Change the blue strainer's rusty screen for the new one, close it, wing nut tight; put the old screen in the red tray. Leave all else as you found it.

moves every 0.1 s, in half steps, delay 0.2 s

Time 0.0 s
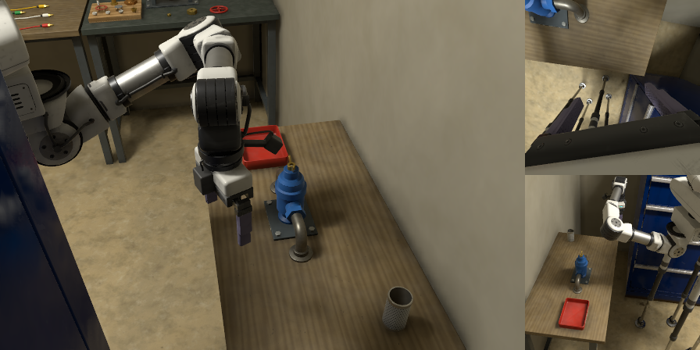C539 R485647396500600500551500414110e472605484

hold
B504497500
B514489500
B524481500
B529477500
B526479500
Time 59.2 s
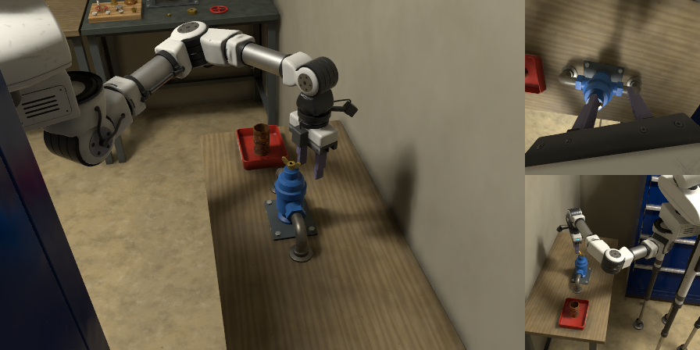C539 R527672459500600500555501417050e460622520

R450500518498484500500
R467500544498484500500
R487502557500484500500
R515502556500484500500
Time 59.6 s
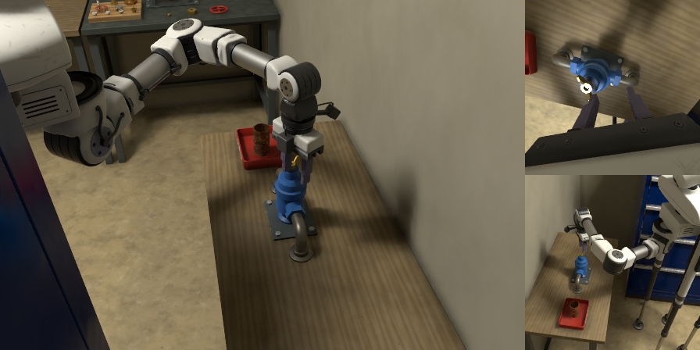C539 R518672457500600500565500424049e455621522

R538500547500484502500
R554500524502486502500
R560500494502486500500
R548500468500484498500e547504474
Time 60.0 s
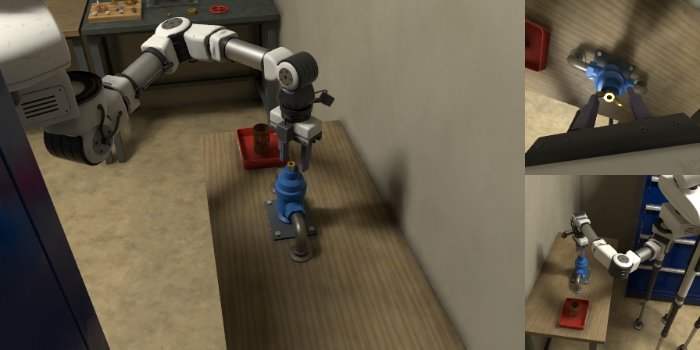C539 R520672468500600499574500433050e450622525

R527500451500484498500
R496502448500486500500
R471500456500484500500
R452500477500484500500
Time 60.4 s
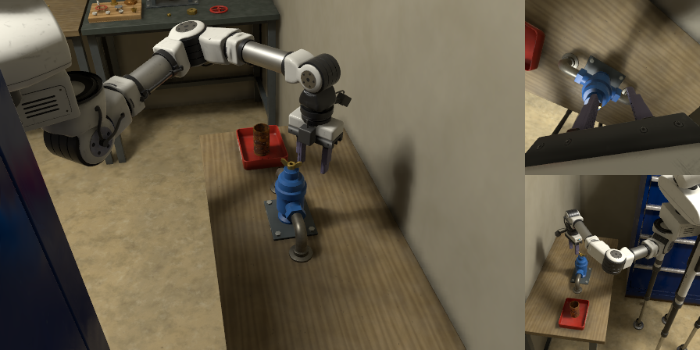C539 R529672463500600500581500442050e459621520

R446500505500484500500
R455500534500484500500
R472500551500484500500
R499500559500484500500
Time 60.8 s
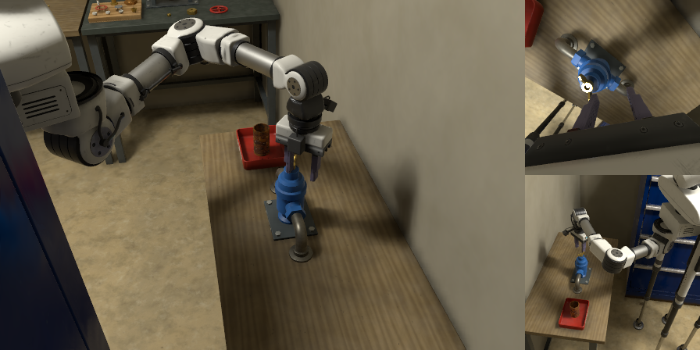C539 R521672458500600500587500452049e457620522

R525502555500484502500
R546502537500486502500
R558502511500486500500
R554500481500484500500
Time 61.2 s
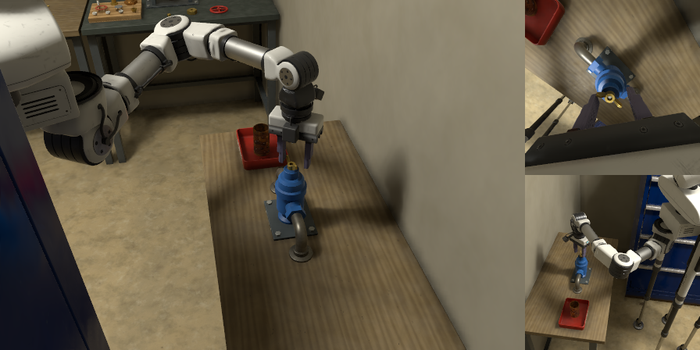C539 R520672469500600500593500463050e449620526

R538500459500484498500
R510500448500484498500
R482500450502484500500
R460500466500486500500
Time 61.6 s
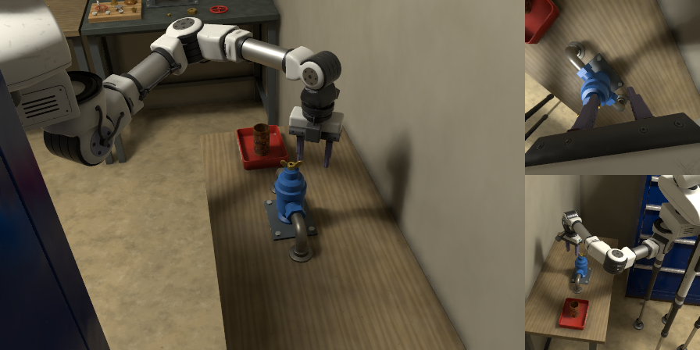C539 R530673467500600500597500474051e458620521

R446500490500486500500
R449500520500484500500
R460500541500484500500
R481500548
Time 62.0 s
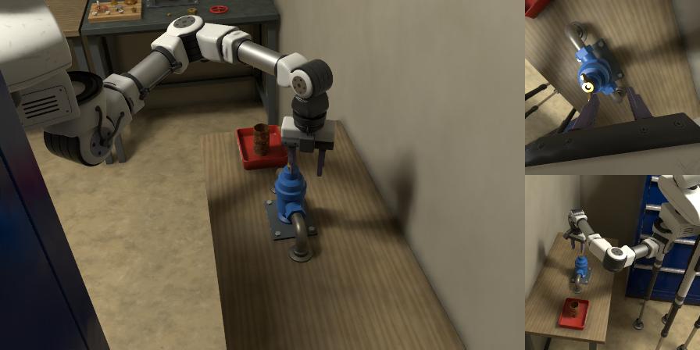C539 R523673460500600500599500485049e456618521

R503500546
R516502534
R515502518
R499502496500500500500
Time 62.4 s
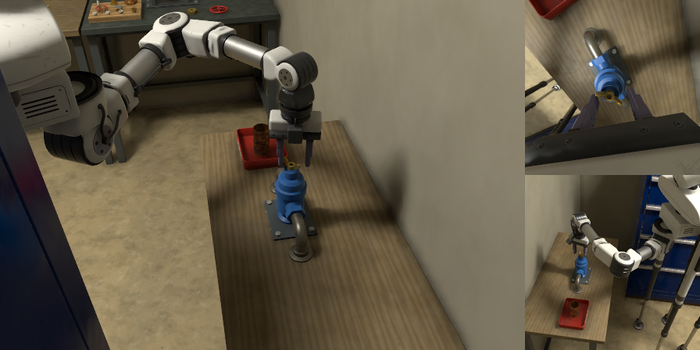C539 R519673469500600500600500492050e448619526

R483506480500500500488
R478508479
R486506486
R493504493
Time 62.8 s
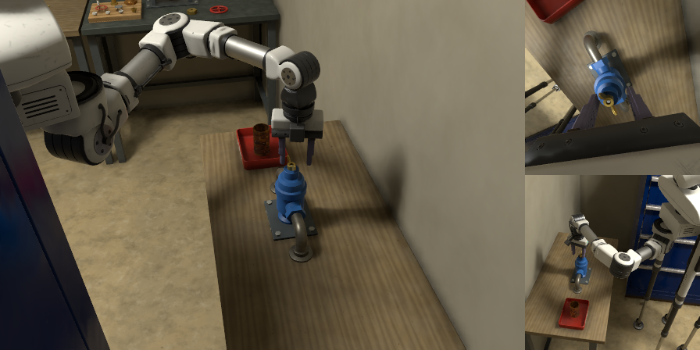C539 R519674469500600500600500492050e448619526

hold
hold
hold
hold
